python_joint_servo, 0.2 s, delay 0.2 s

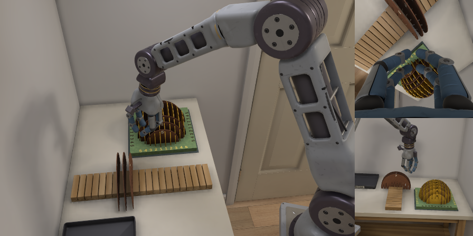R joints 22 24 102 5 44 -6, 846 -206 163, 18 -1 -98, 93 -33 18, 8, tips 18 -12 146, 18 12 146, -18 12 147, -18 -11 147. Torso joints 352. Base. Camera 566 536 854, 17 -75 -64, -97 -23 0
arm.servo_j([0.387, 0.421, 1.774, 0.085, 0.772, -0.103])
arm.gripper.move(0.008)
arm.move_thumb(0.018, -0.012, 0.146)
arm.move_index(0.018, 0.012, 0.146)
arm.move_middle(-0.018, 0.012, 0.147)
arm.move_ring(-0.018, -0.011, 0.147)
torso.move(0.352)
base.move(0.000, 0.000, 0.000)

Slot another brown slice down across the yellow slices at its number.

arm.servo_j([0.320, 0.389, 1.838, 0.163, 0.710, -0.398])
arm.move_thumb(0.018, -0.011, 0.147)
arm.move_middle(-0.018, 0.012, 0.146)
arm.move_ring(-0.018, -0.012, 0.147)
